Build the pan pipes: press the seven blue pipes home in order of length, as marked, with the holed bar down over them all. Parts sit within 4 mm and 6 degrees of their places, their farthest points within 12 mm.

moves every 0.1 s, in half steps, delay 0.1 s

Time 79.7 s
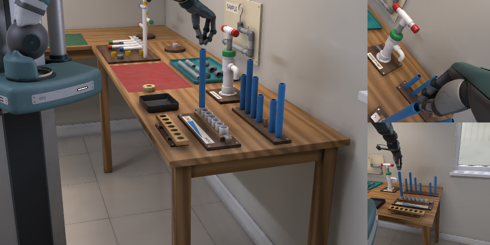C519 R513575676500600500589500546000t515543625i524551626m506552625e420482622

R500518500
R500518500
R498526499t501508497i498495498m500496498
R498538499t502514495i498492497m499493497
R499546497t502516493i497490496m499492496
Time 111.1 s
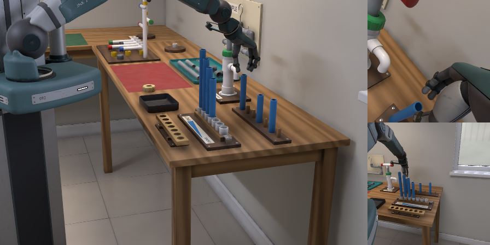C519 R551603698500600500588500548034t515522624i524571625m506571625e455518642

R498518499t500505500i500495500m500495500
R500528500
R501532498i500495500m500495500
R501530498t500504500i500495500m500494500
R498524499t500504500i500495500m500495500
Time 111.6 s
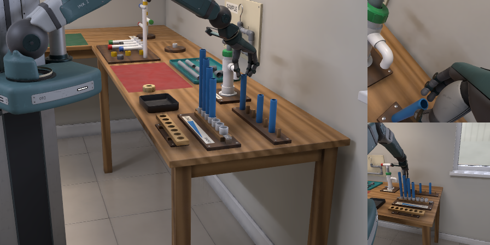C519 R551608698500600500588500548025t516527624i524567625m506566625e456520642

R500512500i500495500m500494500
R500504500t499504500i500494500m500494500
Rt499499500i500494500m500499500
Rt500503499i499498499m500498499
Rt501511497i499497498m500495497
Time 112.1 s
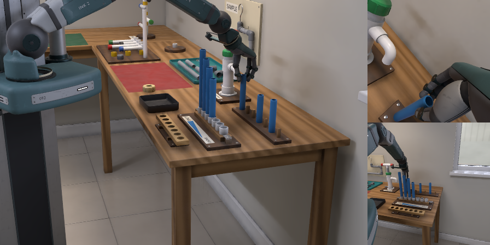C519 R551611698500600500588499547016t515529625i524560626m506560626e457521643

R498498499t502518494i498495497m499493496
R498488499t502514496i499495498m500494497
R500470500
R500448500t501512497i499493498
R499430494m499493498
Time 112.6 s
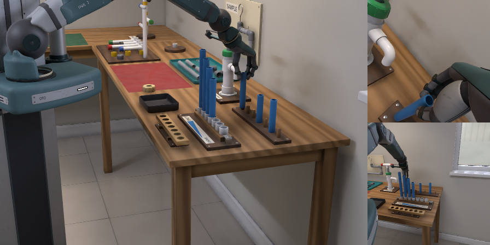C519 R551609698500600500588500547014t516531624i524561625m507559625e456520642

R492422474499504502500t500513496
R485428451499506502500t501514496
R481452427500510500500t501515496i498493498m500493497
R478480406502514501500i498492498
R477496397505522503500t501515495
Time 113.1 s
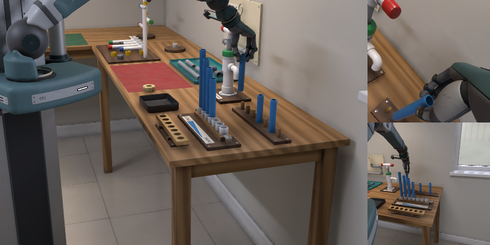C519 R548591688500600500590500543013t516531624i524560625m506559626e449507636

R478500390510530504500t501517494i499491497m500492496
R477500388511532505500
R475500384511534505500
R471500386511534505500
R463502393510532504500
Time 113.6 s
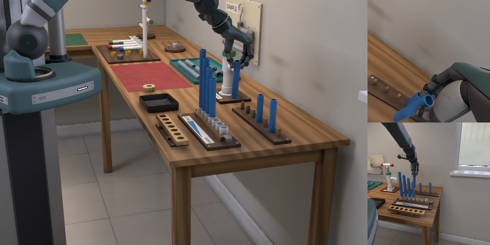C519 R541591659499600510598499517013t515531624i524560625m507559625e441494623

R446506408510528504500
R435512427510524504500
R447526456506516501500
R469542478
R487542490499502502500
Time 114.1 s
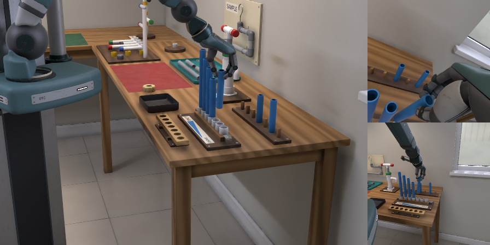C519 R526594638501598519600501493013t515531624i524560625m507559625e431486614

R496532495
R498516499
hold
hold
hold
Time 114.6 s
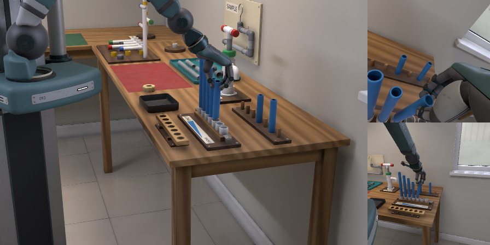C519 R525601637500598519600502492013t515531624i524560625m507559625e433488615

R499504497
R501510498
R502512504496494500500
R504510509491486499500
R502508513488482500500
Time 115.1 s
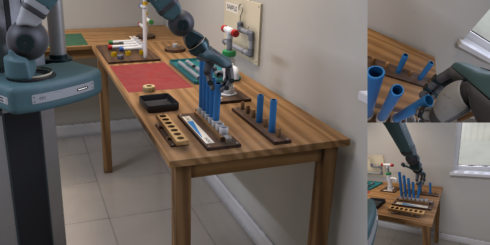C519 R525603637500599517600501496013t515531624i524560625m507559625e435489615

R499506516487480499500t502517495
R501504517488478497500
R499504516488480497500
R498502511494488499500
R500500504498496499500
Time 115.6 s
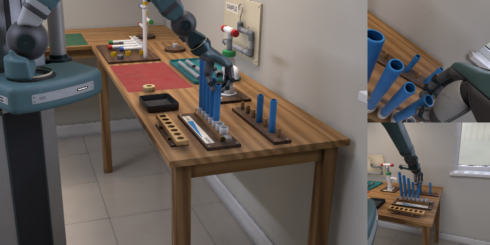C519 R525605641499600505599500514013t515531624i524560625m507559625e436490617

hold
hold
R495506504496492500500
R493510507489484498500t502513496i498493498m499494497
R496506507492488498500t501505499i499498499m500498499
Rt500499500i500501500m500501500
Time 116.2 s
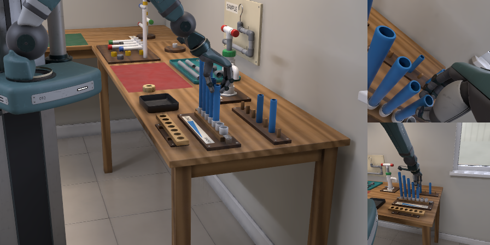C519 R525606642500600501598500521013t516531624i524560625m507559625e437490618

Rt500497500i500503500m500503500
Rt500495500i500505500m500505500
Rt500495500i500506500m500507500
Rt499498500i500504500m500505500
hold
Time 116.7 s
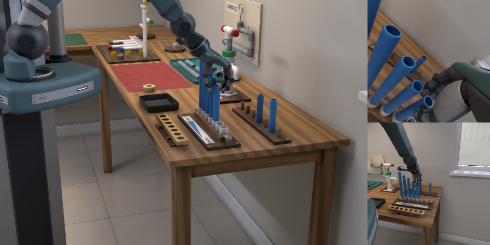C519 R525606642500600500597500522024t516526624i524565626m506565625e437491618

Rt500501500
R500490500t500501500
R500480500t500506500i500494500m500495500
R497472501t500505500
R499468502t500505500i499494500m500495500
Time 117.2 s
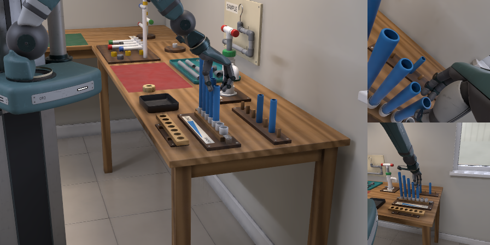C519 R524604642500600500597500522024t515527624i524566626m506566625e436490618

R500480500t500504500i499494500m500495500
R500494500t500504500i500494500m500495500
R500502500t500504500i500494500m500495500
R500508500t500504500i500494500m500495500
R500514500t500505500i500494500m500495500
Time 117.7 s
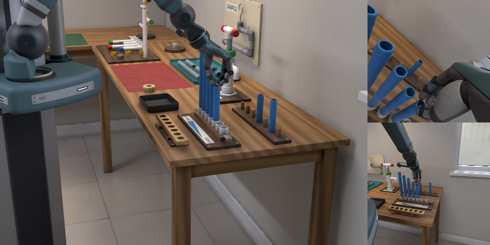C519 R524600642500600500597500522008t515534624i524556626m506558625e433488617

R500522500t500505500m500496500
R498532499t500501500m500499501
R497544501t501507498i499495498m500499500
R497546501t501509497
Rt501510497i499496498m500499500
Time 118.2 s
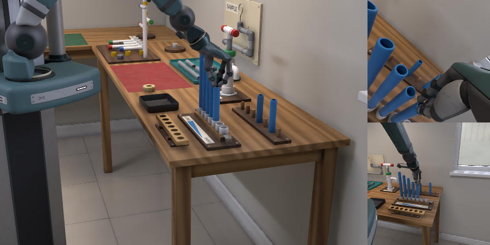C519 R525601643502600500597498523000t515536625i524550626m506552624e435489617

Rt501511496
Rt501512496i498496498m500497499
R496540500
R496526500t501514496i498494498
R500506500
R514476499t501507497i499500499m500501500
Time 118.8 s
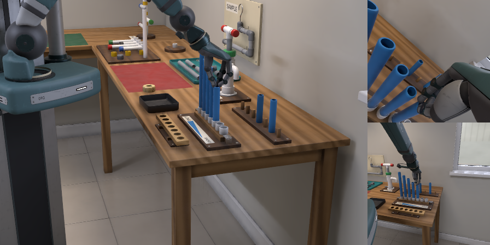C519 R525601642501600500597499523000t515537624i524551625m507553623e434489617

R536448499500502500500t500494499i500512500m500511501
R569454498500504500500t500482501i502518501m501519502
R595478498500504500500t500482502i500519501m500516502
R607496498500504500500i500512500
R608500496501504498500
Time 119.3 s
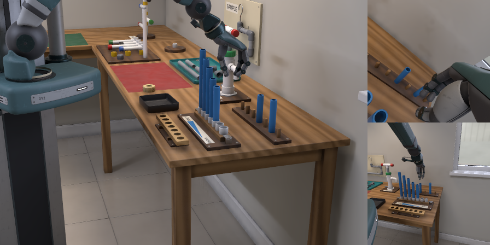C519 R539593642499600500598501520024t515527624i525565626m507568625e439492617

R605506497501504498500t500498500
R601518496501504498500
R579546497
R553570497
R524564499
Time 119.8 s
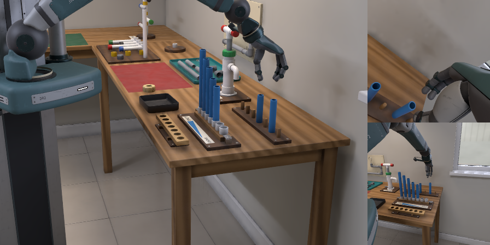C519 R566597641499600500599501517033t515523624i524571625m507571625e458511619

R507546500
R501522498501500498500
hold
hold
hold
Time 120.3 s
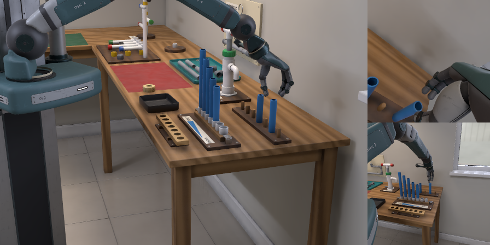C519 R569608641500600500599500516034t515523624i524571625m507571625e462518619

R500510500
R500520500t500505500i500495500m500495500
R500528500
R500532500t500505500i500495500m500495500
R498530499t500504500i500495500m500495500
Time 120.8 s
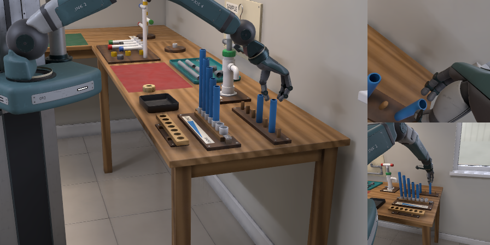C519 R569612641500600500599500516025t515527624i524567625m507567625e463520619

R498522499t500504500i500495500m500495500
R500512500t500504500i500495500m500495500
R500506500t500504500i500494500m500495500
Rt500499500i500494500m500499500
Rt500506499i499497499m500497499
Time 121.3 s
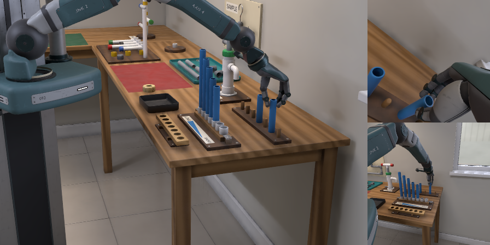C519 R569617641500600500599500516016t515530625i525561626m507561626e465522620

R500502500500500500500t501514496i498495498m499494497
R500500500i498496498
R500488500i499495498
R498470499t502513496i499493497m500493497
R492448498
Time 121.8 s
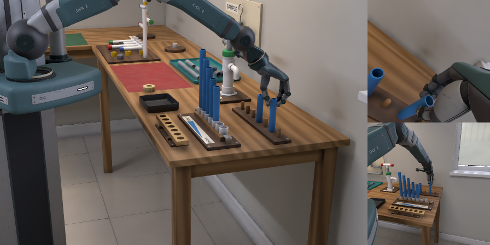C519 R569615641500600500599500516014t515532624i524560626m506560625e465522620

R481436493t501513496i499493498
R451450480502506501500
R421472468506512501500
R406488459510520504500t501514496
R403496455514526504500t501516495i498492497m500492497
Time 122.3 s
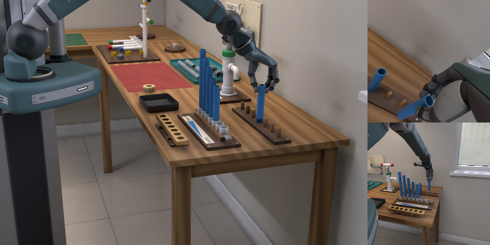C519 R556603636500600503599500510014t515532624i524560625m506560625e455507617

R405502460516526505500t501518494i498491497m500491496
R407504469516524505500
R420504481512520503500i498491497
R438506495511514502500
R458510503506508501500
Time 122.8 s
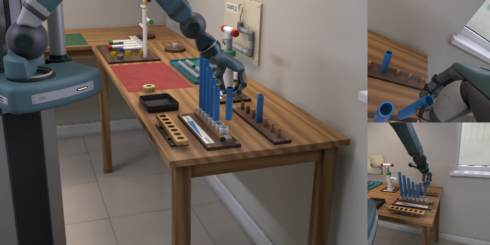C519 R532604629500599517599502489013t515532624i524560625m507560625e440492613

R476514504
R489510503
hold
R500500500
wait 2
R498504499
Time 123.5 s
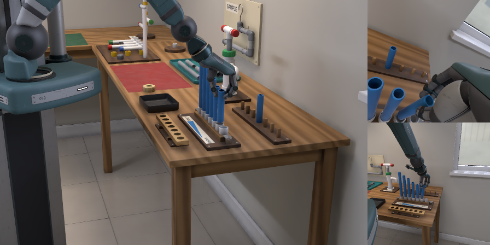C519 R527606630500598519599503487013t515532624i524560625m507560625e438491613

R497510498
R499512502496494500500
R502510508493488500500
R503508511488482500500
R500506512487478499500
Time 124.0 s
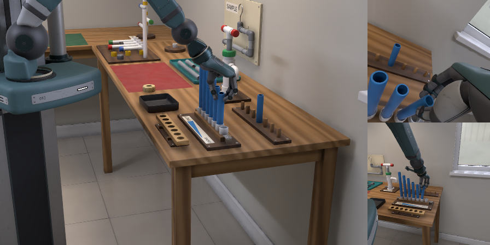C519 R527608630499599515600502493013t515532624i524560625m507560625e439492613

R499504513488478497500
R499504513488480497500
R499502509494488499500
R500500504498496499500
hold
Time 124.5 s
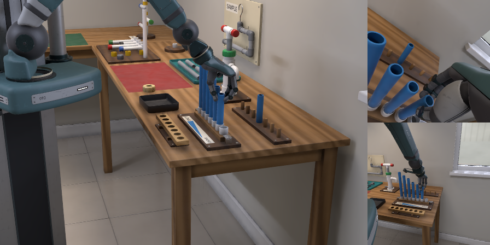C519 R527610633499600505600501509013t515532624i524560625m507560625e440492615

hold
R500506504496492500500
R499510509489484498500t501514496i499493498m499493497
R499506506492488498500t500505499i500498499m500498499
R498502503t500499500i500501500m500501500
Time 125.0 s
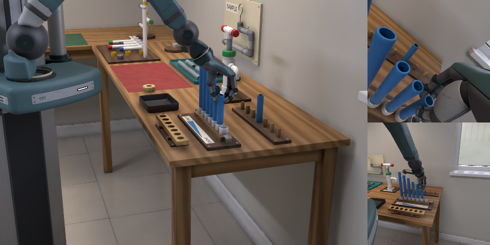C519 R527611634500600500599500516013t515532624i524560625m507560625e441493615

Rt500497500i500503500m500503500
Rt500495500i499505500m500505500
Rm500504500
Rt500499500i500504500m500503500
Ri500502500
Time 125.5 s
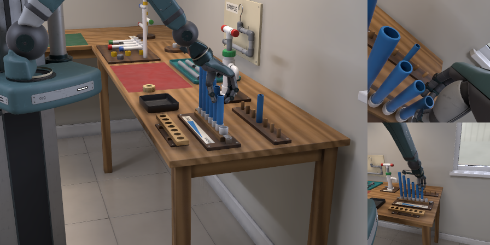C519 R527611634500600500599500517024t515527624i524565625m507566625e441493616

R500498500
R500490500
R500480500t500505500i500495500m500495500
R500472500
R500470500t500505500i500495500m500495500
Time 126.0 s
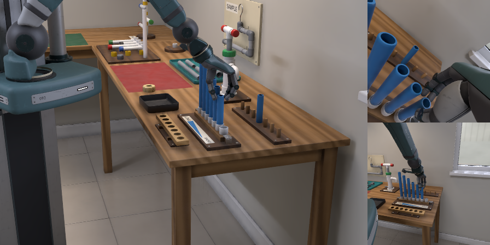C519 R527608634500600500599500517020t515529624i524564626m507564625e440492615

R500480500t500505500i500494500m500494500
Rt500504500i500495500m500495500
R500504500t500504500i500494500m500494500
R500508500t500505500i500494500m500494500
R498514499t500505500i500494500m500494500
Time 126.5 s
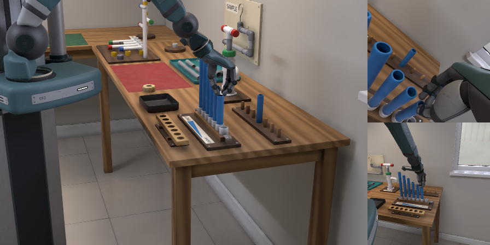C519 R527605634500600500599500517005t515536624i524556626m507555625e437491615

R498522499t500501500i499497500m499500500
R498534499t500507497i499497498m499498498
R497544501
R494544499t501509497
Rm500496500
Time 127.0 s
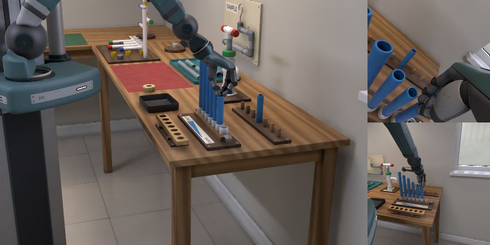C519 R528606634502600500599498517002t514536624i523551624m506555623e439491615

Rt502510497i499499500
Rt502511497m500495500
R497540498t502512496i499498499
R495528497t502514496i499497498m499494499
R497508498
R498474499t501508497i500502500m500499500
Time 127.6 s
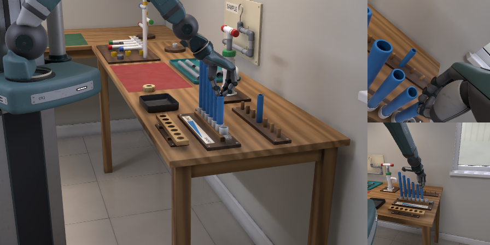C519 R528606634501600500599499517002t515536624i523551624m506555624e439491615

R508442502t501495500i501511501m500511502
R534436516500498500500t500481501i501518501m501520502
R563454532500496500500t499481502i501517501
R578480548500494500500
R578496564500492500500
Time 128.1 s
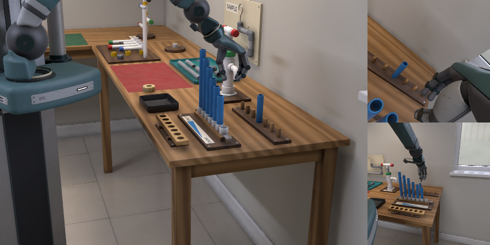C519 R537594639500600500598500519029t515525624i524569625m507569625e437490616

R571500572501490498500
R569502575501490498500
R566514576501492498500
R559532569501492498500
R542556549
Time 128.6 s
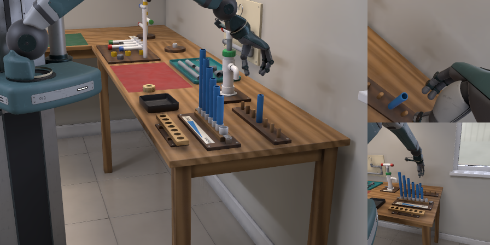C519 R557596658499600500596501527034t515522624i524571625m507571625e452504624

R524572529501498498500
R509562512501498498500
R501542506
R499522502
hold
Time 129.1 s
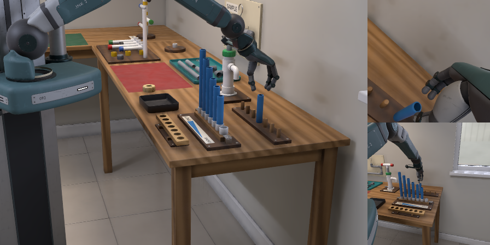C519 R562610664500600500596500529035t515522624i524571625m507571625e460517629

hold
hold
R500508500
R500518500t500506500i500495500m500495500
R500528500
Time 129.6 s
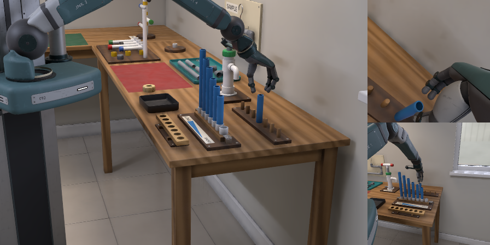C519 R562612664500600500596500529034t515522624i524571625m507571625e460518629

R500532500i500495500m500495500
R498530499t500504500i500495500m500495500
R498524499t500504500i500495500m500495500
R500512500t500504500i500495500m500495500
R500504500t500504500i500494500m500495500
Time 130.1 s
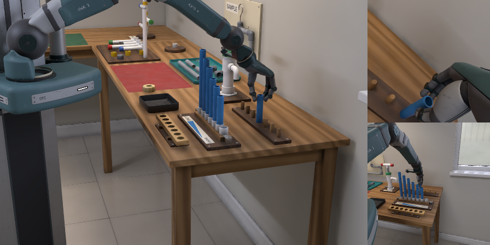C519 R562619664500600500596500529018t515530624i524563626m507563625e462522629

Rt500499500i500494500m499500500
R498502499t500503499i499498499m499498499
Rt501511497i499497498m499496498
R500498500t502516496i499496498m500494498
R500486500t502514496i499495498
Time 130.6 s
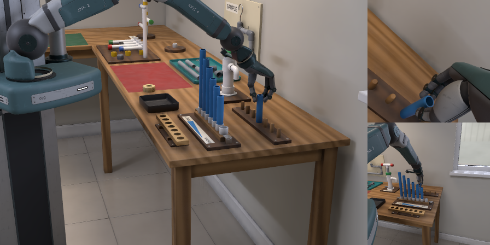C519 R562620664500600500596500529015t515531624i524560625m506561625e462522629

R501470498i499494498
R498446496m500493497
R493428489500502500500t501511497i498493498
R478434463500506500500
R464452433502510501500
